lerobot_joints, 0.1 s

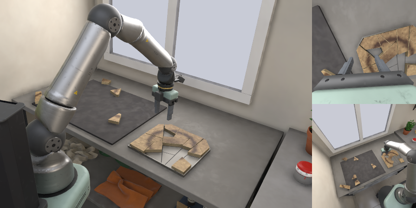R joints 32 30 1 100 -1 51 3, 486 -273 91, 0 0 -100, -55 -83 0, 65. Torso joints 532. Base. Camera -553 -440 685, 87 17 -46, 22 -97 6
{"j1.pos": 32.4, "j2.pos": 29.6, "j3.pos": 1.3, "j4.pos": 99.8, "j5.pos": -1.0, "j6.pos": 50.7, "j7.pos": 3.1, "grip.pos": 59, "t1.pos": 531.9, "forward.pos": 0.0, "left.pos": 0.0, "turn_left.pos": 0.0}

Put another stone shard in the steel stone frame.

{"j1.pos": 26.6, "j2.pos": 31.1, "j3.pos": 1.2, "j4.pos": 97.3, "j5.pos": -1.0, "j6.pos": 51.7, "j7.pos": 10.7, "grip.pos": 59, "t1.pos": 531.9, "forward.pos": 0.0, "left.pos": -0.1, "turn_left.pos": 0.0}
